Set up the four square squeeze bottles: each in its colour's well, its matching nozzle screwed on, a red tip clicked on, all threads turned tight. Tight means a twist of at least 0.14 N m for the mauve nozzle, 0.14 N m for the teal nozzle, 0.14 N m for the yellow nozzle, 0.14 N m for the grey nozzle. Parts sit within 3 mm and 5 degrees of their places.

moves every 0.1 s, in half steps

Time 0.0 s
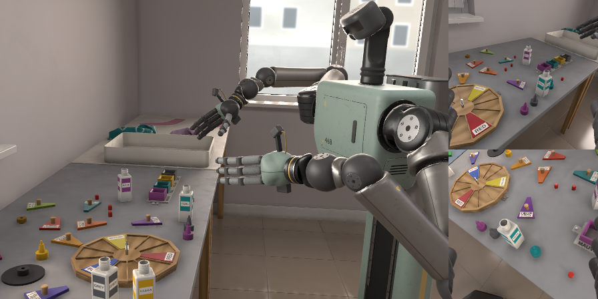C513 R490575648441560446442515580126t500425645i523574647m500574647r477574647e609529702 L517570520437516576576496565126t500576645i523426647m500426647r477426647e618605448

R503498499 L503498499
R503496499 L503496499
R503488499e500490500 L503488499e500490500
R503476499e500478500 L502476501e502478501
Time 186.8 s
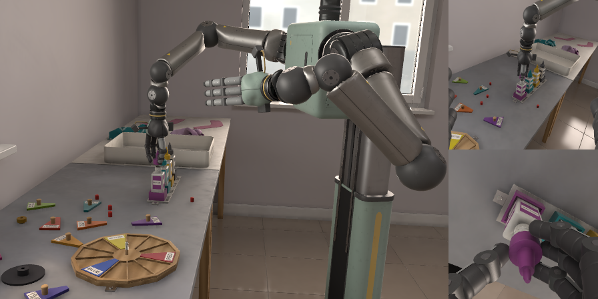C513 R443604660499600500451499587027t500479645i523514646m500523648r477513645e487493708 L509529540451516585586496550126t500576645i523426647m500426647r477426647e607559488

Rt500506498i500501500m500490497r500501500
R504502502t500504499
R504508500m500490497
R504516500
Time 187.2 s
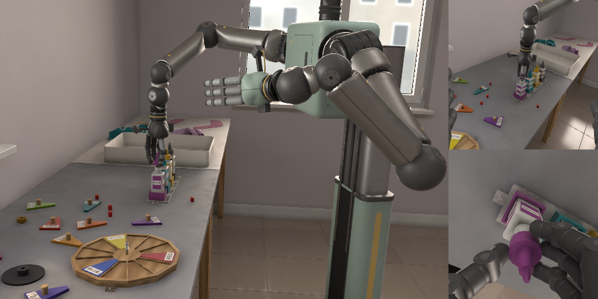C513 R444605660499600500451499587027t500478645i523515645m500523647r477513645e487493708 L509529540451516585586496550126t500576645i523426647m500426647r477426647e607559488

R504518502t500506498m500489497
R504516502
R502510501
hold
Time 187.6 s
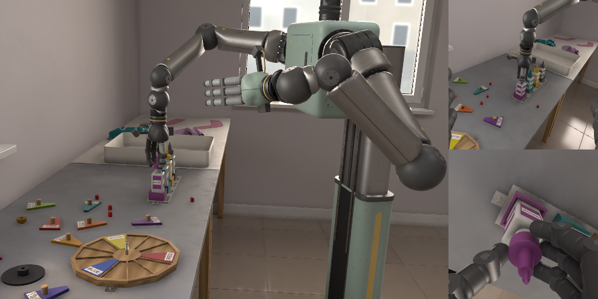C513 R444608660499600500451499587027t500478645i523515645m500523647r477513645e486495707 L509529540451516585586496550126t500576645i523426647m500426647r477426647e607559488

Rt500508498i500499500m500489497r500499500
Rt500509497m500488497r500498500
Ri500498500
R502500501500504500500i500499500r500499500
R502500501500522500500t500507498m500490497
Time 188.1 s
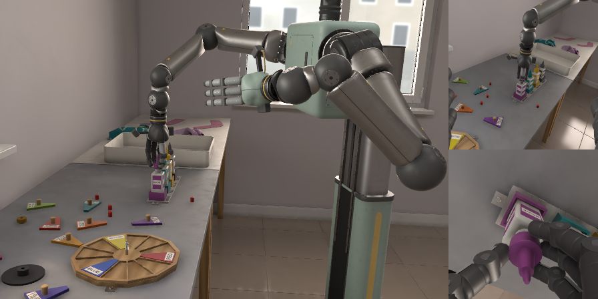C513 R444608660499600500454499589026t500479645i523514645m500523647r477512645e486495707 L509529540451516585586496550126t500576645i523426647m500426647r477426647e607559488

R502502501500546500500t500506498i500501500r500501500
R501502503500576500500t500505498
R501500503500600500500t500504499m500491498r500502501
R501500503500608500500t500506498m500489497r500501500e502520505
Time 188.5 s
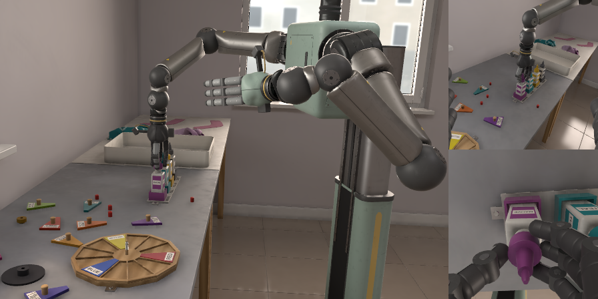C513 R444608660499600500514500599027t500478645i523515645m500523647r477513646e487499709 L509529540451516585586496550126t500576645i523426647m500426647r477426647e607559488

R501500503502610501500t500510498i500499500m500488497r500499500
R502502501502610501500t500511496i500498499r500498499
R502500501499610502500m500487496
R501500503499608502500t500509497i500499500m500489497e502514505
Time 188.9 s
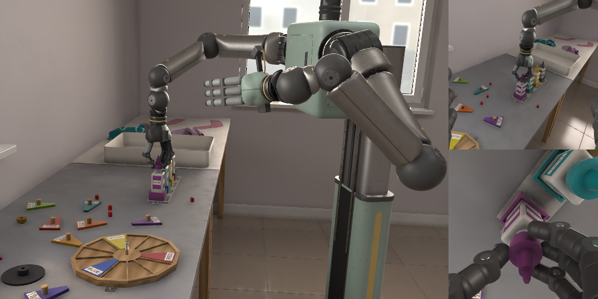C513 R443609660499600501582501557026t500479645i523513645m500523647r477512645e487504710 L509529540451516585586496550126t500576645i523426647m500426647r477426647e607559488

R501502503500608500500t500507498i500501500
R501500503500610500500
R502500501499610502500r500501500
R502500501499610502500m500488497
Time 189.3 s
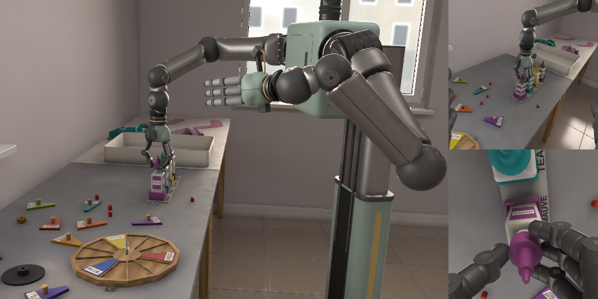C513 R443609660499600501597501477027t500479645i523514645m500523647r477512645e488507711 L509529540451516585586496550126t500576645i523426647m500426647r477426647e607559488

R503500504500610500500
R501500503500608500500e499512497
R502500501499608502500t500509497i500499500m500487496r500499500
R502500501499610502500
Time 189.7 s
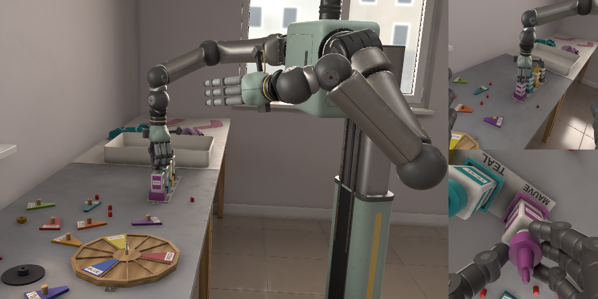C513 R444609661499600501549501413026t500479645i523514645m500523647r477512645e489511712 L509529540451516585586496550126t500576645i523426647m500426647r477426647e607559488

R504500502500610500500
R502502501500608500500e497498496
R502500501500610500500m500488497
R502500501500608500500t500508497m500489497e499506497
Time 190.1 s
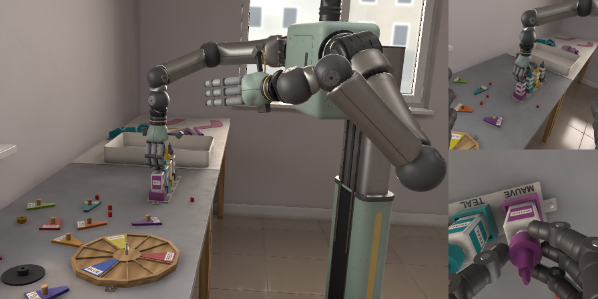C513 R444609661499600501479500402026t500479645i523513645m500523647r477511645e489512713 L509529540451516585586496550126t500576645i523426647m500426647r477426647e607560488

R504502502500610500500r500501500e497496496
R504500502499608502500t500507498i500501500
R503500499499608502500m500487497e497506496
R502500501500610500500t500509497i500499500r500499500e495496493
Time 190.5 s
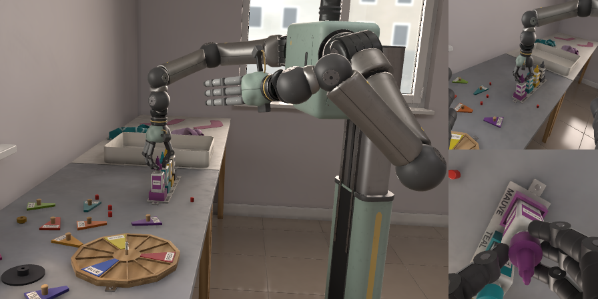C513 R444609661499600501409499459026t500479645i523514645m500523647r477512645e489513713 L509528540451516585586496550126t500576645i523426647m500426647r477426647e607559488

R502500501500602500500t500510497m500486496
R502500501500562500500
R502500501500522500500m500487496
Rt500508498i500501500m500488497
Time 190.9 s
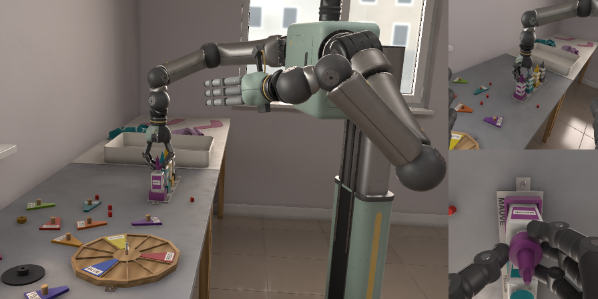C513 R444609661499600501400499497026t500479645i523513645m500523647r477511645e489513713 L509529540451516585586496550126t500576645i523426647m500426647r477426647e607559488

Rt500507498m500489497r500501500
Rt500505499m500492498
Rt500502499m500497499
R502500501500496500500t500500499i500499500m500501500
R502500501500482500500t500499500i500501500
R502500501500462500500m500501500r500501500e497490496
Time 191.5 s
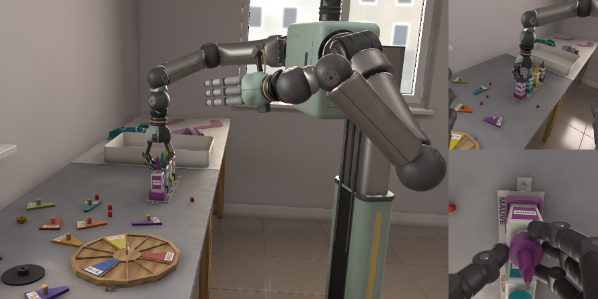C513 R444609661499600501400499490029t500478645i523513645m500525647r477512645e489513713 L509529540451516585586496550126t500576645i523426647m500426647r477426647e607559488

R502500501500430500500t500499500i500502500
R501498498500404500500t500497500i500503500m500503500r500504500
R503498499500392500500t500492500i500509501m500506500r500510501e493484492
R502498501500390500500t500490499i500513501m500508499r500515501
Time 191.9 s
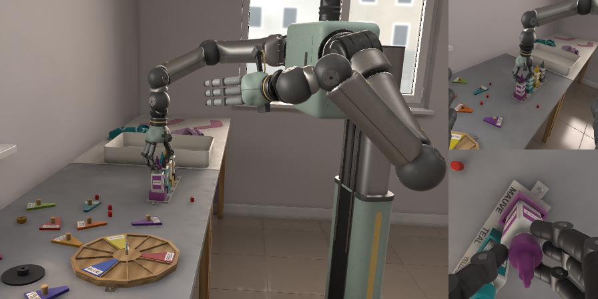C513 R444609660499600501420499440033t500476645i523516645m500526647r477514645e488510712 L509529540451516585586496550126t500576645i523426647m500426647r477426647e607559488

R502498501500388500500t500493500i500512501m500505499r500513501
R503498499501388498500t500497500i500508501m500501500r500509501e495478488
R502498501501390498500m500498500
R502498501500390500500
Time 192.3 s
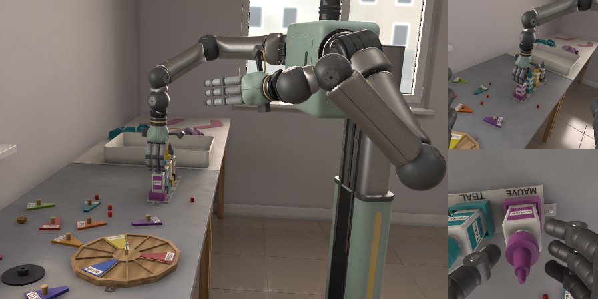C513 R444609660499600501492501400045t500469645i523528646m500532647r477528646e487505710 L509529541451516585586496550126t500576645i523426647m500426647r477426647e607559488

R504498502500390500500i500501500
R502498501500390500500e494478490
R502498501500388500500
R502498501500388500500
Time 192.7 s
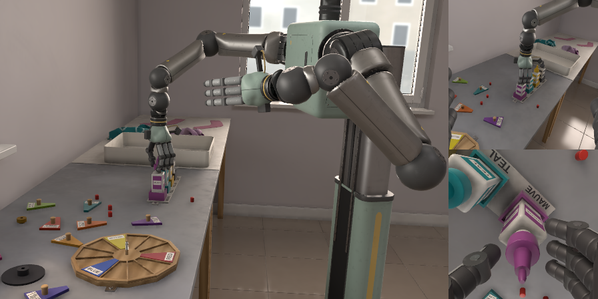C513 R444609660499600501577501436044t500469645i523529646m500530647r477529647e487501709 L509529540451516585586496550126t500576645i523426647m500426647r477426647e607559488

R501498503500390500500
R502498501500390500500
R502498501500390500500e496490491
R501498503500390500500
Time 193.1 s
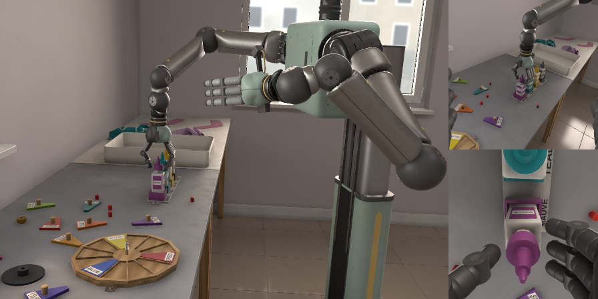C513 R444609660499600501599501515044t500469645i523529646m500530647r477529647e486498708 L509529540451516585586496550126t500576645i523426647m500426647r477426647e607559488

R501498503500390500500e500502500
R502498501500390500500
R501498503500390500500e500506500
R500498500500388500500
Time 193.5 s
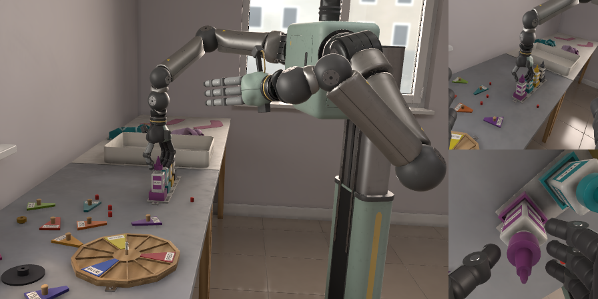C513 R443609660499600501555500584044t500469645i523529646m500530647r477529647e486498708 L509529540451516585586496550126t500576645i523426647m500426647r477426647e607559488

R503500504500390500500e499502497
R502498501500388500500 Le501496498
R502498501500388500500e496492491
R500496500500398500500
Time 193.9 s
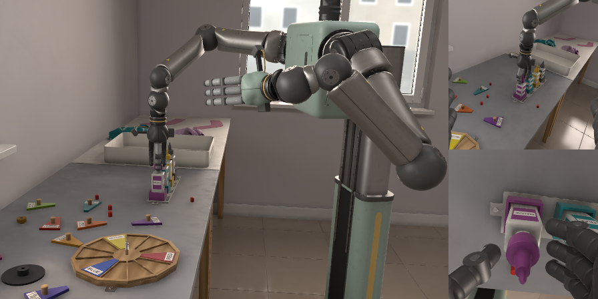C513 R443609660499600501474499597044t500469645i523529646m500530647r477529647e486496707 L509528540451516585586496550126t500576645i523426647m500426647r477426647e607559488

R503502504500436500500
R502498501500478500500
R502498501500496500500
hold
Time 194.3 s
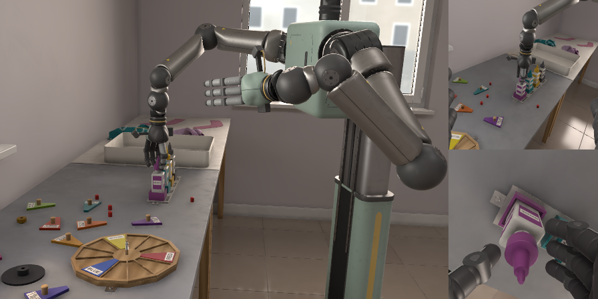C513 R443609661499600501448499585044t500469645i523529646m500530647r477529647e486495706 L509529540451516585586496550126t500576645i523426647m500426647r477426647e608559488

hold
Rt500507500m500491500
Rm500488501
Rm500488501
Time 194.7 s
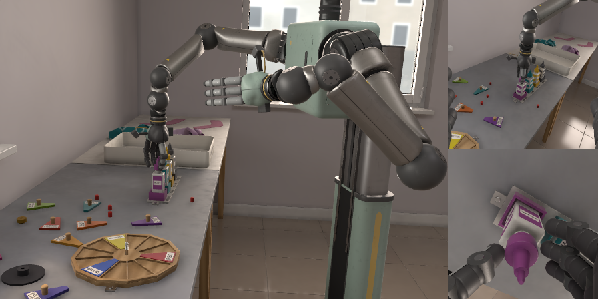C513 R443609661499600501448499585031t500474645i523529646m500522647r477529647e486495706 L509529540451516585586496550126t500576645i523426647m500426647r477426647e608559488

Rt500503500m500487500
Rm500486499
Rt500503500m500485499
Rt500506499m500484497
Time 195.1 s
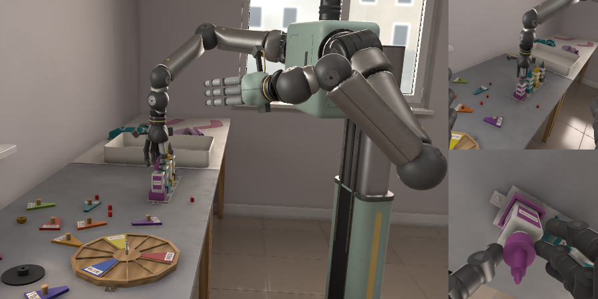C513 R443609661499600501448498585027t500472646i523529646m500517650r477529647e486495706 L509529540451516585586496550126t500576645i523426647m500426647r477426647e608559488

Rt500509498m500484496
Rt500512497
Rt500515495
hold
hold
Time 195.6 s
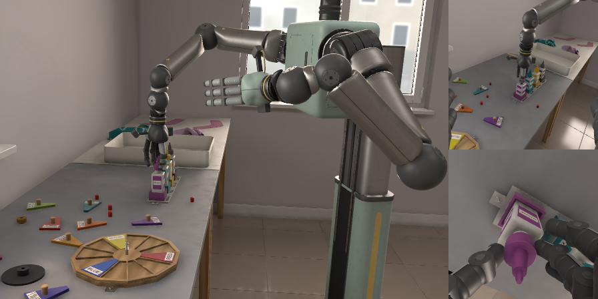C513 R443609661499600501448498585026t500474645i523529646m500518650r477529647e486495706 L509529540451516585586496550126t500576645i523426647m500426647r477426647e608559488

hold
R504502502498524499500
R504502502498550499500
R505500503500578500500
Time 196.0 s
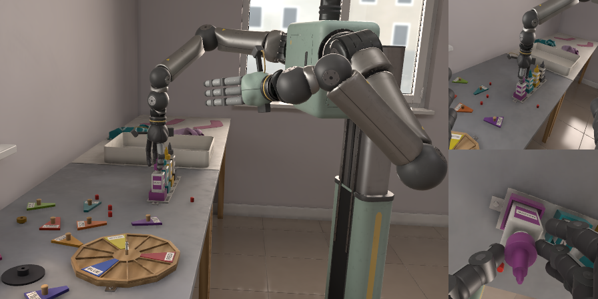C513 R443609661499600501464499593026t500474645i523529646m500518650r477529647e486496707 L509529540451516585586496550126t500576645i523426647m500426647r477426647e608559488

R505502503500600500500
R506502501497608501500
R506500501499610502500e504520509
R506502501500610500500
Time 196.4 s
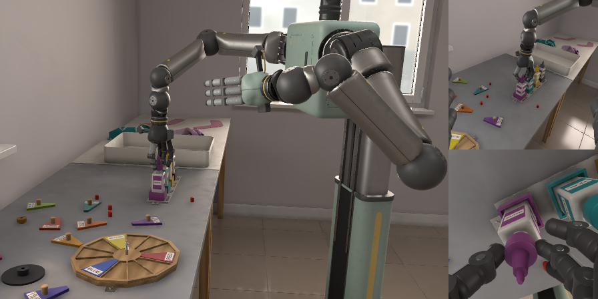C513 R444609661499600501540499591026t500474645i523529646m500518650r477529647e487501710 L509529541451516585586496550126t500576645i523426647m500426647r477426647e608559488

R504502500498612499500
R504502497497612501500
R504502497499610502500e501516503
R504502497499610502500
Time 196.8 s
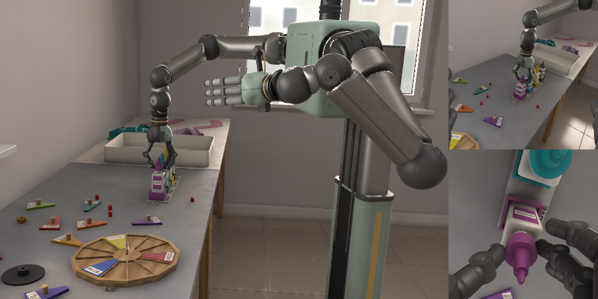C513 R445609660499600501598501521026t500475645i523529646m500518650r477529647e488505711 L509528541451516585586496550126t500576645i523426647m500426647r477426647e608559488

R502502496499610502500
R499502497499612502500
R499502497500612500500
R501502498500612500500e499512497
